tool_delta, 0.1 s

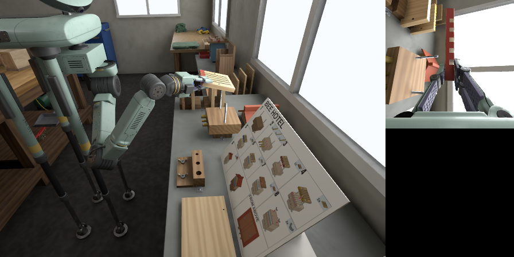R 47 308 793, 77 20 61, 24 -97 1, 17. Base. Camera 568, -1 56 83, 100 2 0

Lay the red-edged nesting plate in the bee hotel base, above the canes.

R455483492485499489483 B500500500
